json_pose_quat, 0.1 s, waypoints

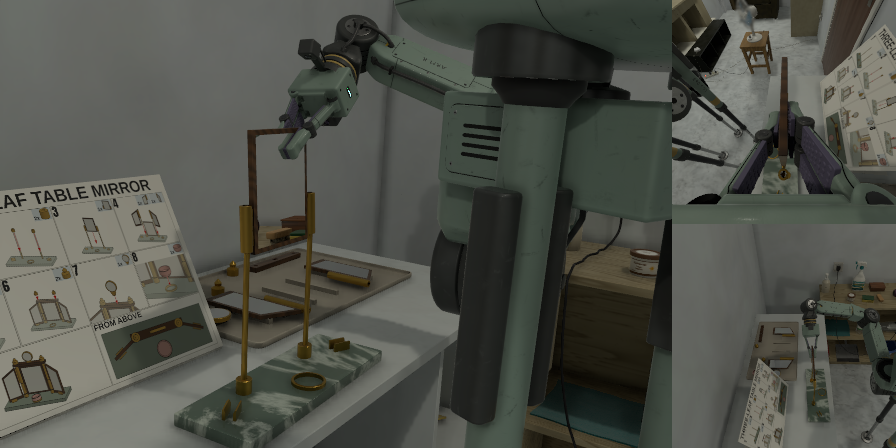R 576 34 340, -36 71 -60, 91 41 -7, 8. Base. Camera -202 530 428, 78 -59 -21, -59 -81 5
{"arm": {"position": [0.576, 0.034, 0.340], "rotation": [0.390, -0.500, -0.743, -0.214], "gripper": 0.008}, "base": [0.000, 0.000, 0.000]}

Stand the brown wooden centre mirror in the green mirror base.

{"arm": {"position": [0.574, 0.033, 0.335], "rotation": [0.387, -0.499, -0.744, -0.217], "gripper": 0.000}}
